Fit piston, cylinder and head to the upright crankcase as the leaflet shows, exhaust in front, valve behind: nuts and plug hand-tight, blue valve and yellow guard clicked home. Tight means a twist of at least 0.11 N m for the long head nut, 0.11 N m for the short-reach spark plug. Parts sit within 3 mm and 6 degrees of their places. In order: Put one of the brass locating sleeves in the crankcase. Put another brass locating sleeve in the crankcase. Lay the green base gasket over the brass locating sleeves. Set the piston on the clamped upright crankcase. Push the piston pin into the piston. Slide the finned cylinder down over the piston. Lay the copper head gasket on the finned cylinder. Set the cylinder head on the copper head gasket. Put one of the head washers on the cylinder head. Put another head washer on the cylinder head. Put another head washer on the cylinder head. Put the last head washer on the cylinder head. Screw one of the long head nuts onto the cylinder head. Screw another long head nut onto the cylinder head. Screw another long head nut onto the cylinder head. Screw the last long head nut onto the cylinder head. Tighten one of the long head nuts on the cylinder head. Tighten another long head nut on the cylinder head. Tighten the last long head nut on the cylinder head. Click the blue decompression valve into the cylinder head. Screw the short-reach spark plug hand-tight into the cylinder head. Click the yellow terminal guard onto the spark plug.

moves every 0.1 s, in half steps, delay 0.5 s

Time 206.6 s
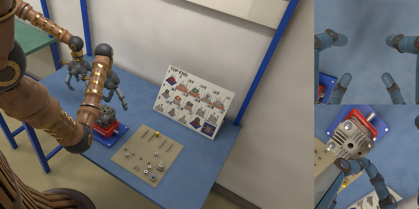C544 R452721488501600500553499585000t500492679i616500677m501509680r384500676e443679387 L406747542500600500437500577101t500560679i561500679m500440679r440500679e318619544

hold
R499500496
hold
R502502496
R502504496
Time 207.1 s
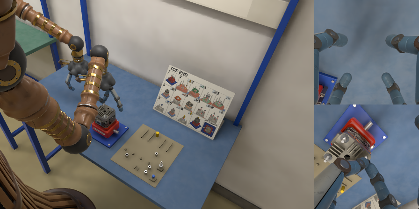C544 R448725488500600500553500585000t500492679i616500677m501509680r384500676e442679387 L406747542500600500437500577101t500560679i561500679m500440679r440500679e319619544

R500506497
R499506496
R499504496
R500504497
R500504497
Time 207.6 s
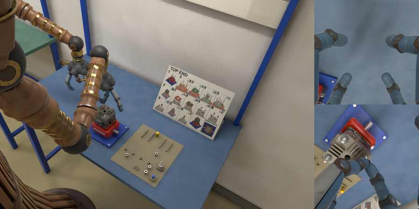C544 R448725488500600500553500585000t500492679i616500677m501509680r384500676e442680386 L406747542500600500437500577101t500560679i561500679m500440679r440500679e318619544

hold
hold
hold
hold
Rt500507496i502500499m499488493r498500499
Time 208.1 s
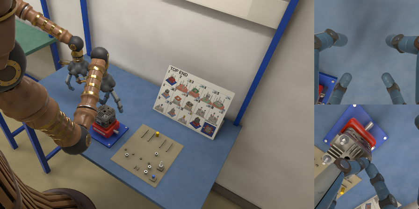C544 R448727488500600500553500585000t500492679i616500677m501509680r384500676e441680386 L406747542500600500437500577101t500560679i561500679m500440679r440500679e318619544

Rt500498498i514500492m499498496r488500494
Rt500486501i517500491m499510499r478500487
Rt500483502i522500486m499514500r479500487
Rt500488500i518500487m500514501r484500489
Rt500496499i513500490m500508501r490500492
Rr493500494
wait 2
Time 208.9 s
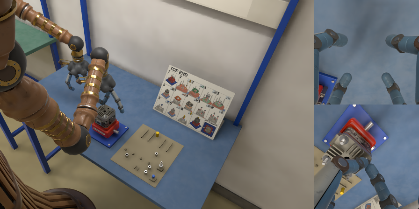C544 R448727488500600500553500585002t500489678i627500671m500510677r373500671e441680386 L406747542500600500437500577101t500560679i561500679m500440679r440500679e318619544

Rt500501500
hold
hold
R499472496500498500500
R506450491500494500500t500499500
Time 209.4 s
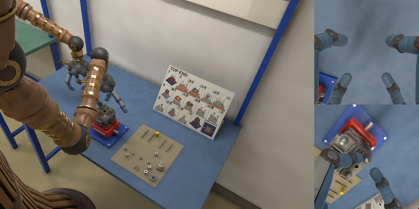C544 R448727488500600500553500585027t500477679i646500658m500523679r354500657e441680386 L406747542500600500437500577101t500560679i561500679m500440679r440500679e318619544

R528464467500480500500
R552492442500464500500
R564516429500456500500
R568534423499454498500
R566544425499454498500
R566544427499454498500
R566542427499452498500
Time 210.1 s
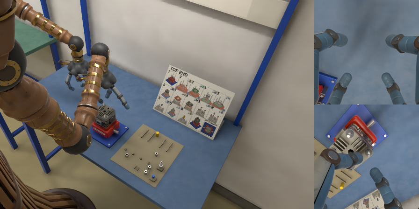C544 R451720485500600500546500589026t500477679i646500658m500523679r354500657e442680385 L406747542500600500437500577101t500560679i561500679m500440679r440500679e318619544

R569544428499452498500
R568544426499454498500
R568542426498454497500
R566542427499454496500
R568544426500454497500
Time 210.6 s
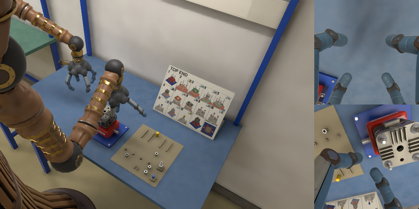C544 R469729466499600501504499600027t500477679i646500658m500523679r354500657e437684370 L406746542500600500437500577101t500560679i561500679m500440679r440500679e318619544

R568542426499454498500
R566542427499454498500
R566542427499454498500
R566542427499454498500
R563542430500456497500
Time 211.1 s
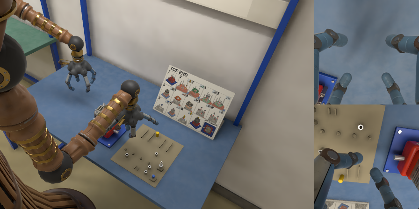C544 R487741447500600501460499592027t500477679i646500658m500523679r354500657e430686361 L406747542500600500437500577101t500560679i561500679m500440679r440500679e318619544

R556540437500460497500
R535540460499476498500
R515538484499492498500
R502524496
hold
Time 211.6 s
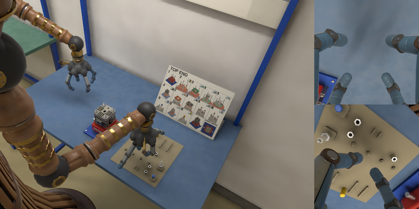C544 R504751430499600500427499568027t500476679i646500658m500523679r354500657e429686358 L406747542500600500437500577101t500560679i561500679m500440679r440500679e318619544

hold
hold
R499514498
R500528500502502499500
R500532500
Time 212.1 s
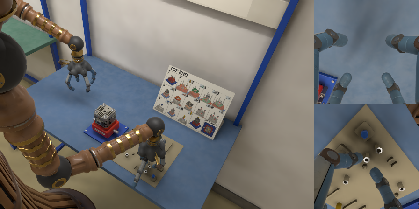C544 R514763419500600500413500548027t500476679i646500658m500523679r354500657e430686357 L406747542500600500437500577101t500560679i561500679m500440679r440500679e318619544

R499526498
R498514497
hold
hold
Rt500503500m500498500
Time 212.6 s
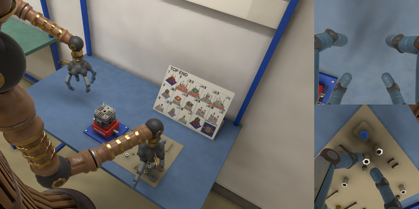C544 R514765419500600500413500549027t500476679i646500658m500523679r354500657e430686357 L406747542500600500437500577101t500560679i561500679m500440679r440500679e318619544

Rt500505500m500496500
Rt500505500m500495500
Rt500505500m500495500
Rt500505500m500495500
Rt500505500m500495500
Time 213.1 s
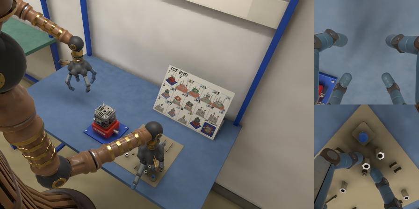C544 R514770419501600500413500549027t500476679i646500658m500523679r354500657e430686357 L406747542500600500437500577101t500560679i561500679m500440679r440500679e318619544

Rt500505500m500495500
R500500497t500502499m500497499
Rt500505496i498500502m500492495r503500503
Rt500509494i494500505m500486491r506500505
Rt500510494i490500508m500485491r508500506
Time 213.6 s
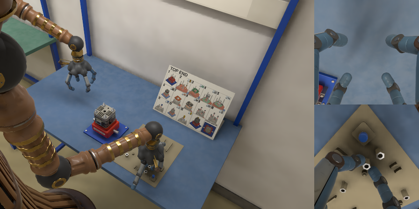C544 R514770419501600500413500549016t500483679i646500658m500518679r354500657e430686357 L406747542500600500437500577101t500560679i561500679m500440679r440500679e318619544

Rr508500506
Ri492500506r508500506
Ri492500506r508500505
Ri492500505r508500505
R499496498i492500505r508500505
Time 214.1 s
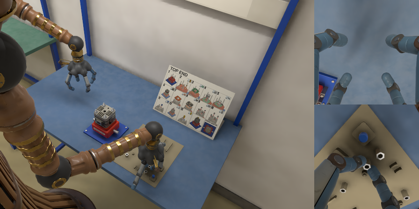C544 R514770419501600500413500549010t500486679i645500659m500515679r355500658e430686357 L406747542500600500437500577101t500560679i561500679m500440679r440500679e318619544

R499476498i494500504r507500504
R500454497i493500504r507500504
R500428497i495500503r507500504
R499408498i498500501
R490398503498494501500i498500501r505500503
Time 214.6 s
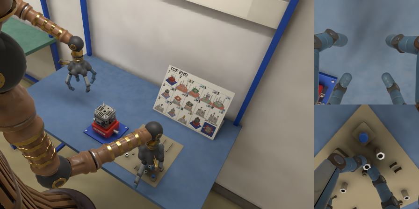C544 R514770419501600500413500549009t500486678i631500670m500514678r369500668e430686357 L406747542500600500437500577101t500560679i561500679m500440679r440500679e318619544

R478400514500488503500r505500503
R455418530500476503500
R436438544498464501500
R423456554498456501500
R415470560498452501500
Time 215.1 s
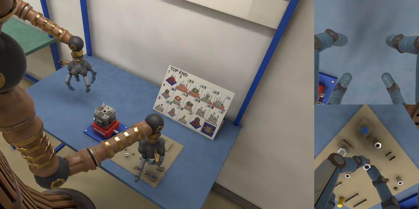C544 R514757419501600501413501550009t500486678i622500675m500514678r378500674e429686357 L406747542500600500437500577101t500560679i561500679m500440679r440500679e318619544

R413476561498452501500
R415476560501454502500
R415474560501452502500
R415476560501452502500
R416476558500454503500
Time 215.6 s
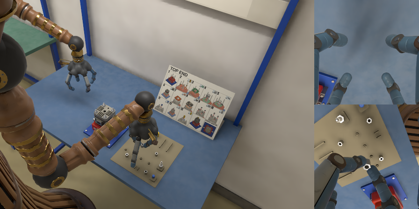C544 R501734429501600500403501525009t500486678i621500675m500514678r384500677e427686357 L406747542500600500437500577101t500560679i561500679m500440679r440500679e318619544

R417474560501454502500
R416474561501452502500
R420476556501454502500
R444484538501468502500
R470492517501484502500
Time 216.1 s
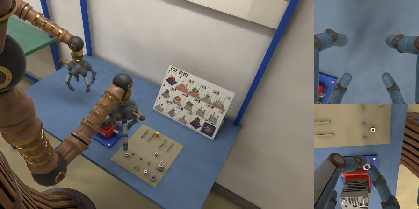C544 R477727447501600500402501480009t500486678i621500675m500514678r384500677e426686359 L406747542500600500437500577101t500560679i561500679m500440679r440500679e318619544

R483494507501492502500
R484494509501492502500e517498510
R484494512501490502500e521496512
R485492513501490502500e528496512
R481492511501490502500e539494509
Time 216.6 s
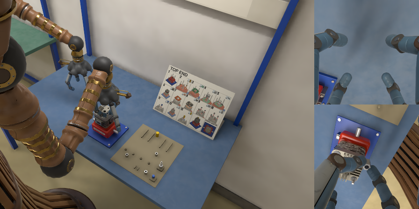C544 R456722462501600500418501443009t500486678i621500675m500514678r384500677e431685367 L406747542500600500437500577101t500560679i561500679m500440679r440500679e319619544

R485494506500492500500e539494506
R485496506500492500500e533494508
R478496511501488502500e531492515
R459496525501478502500
R449502535500470500500
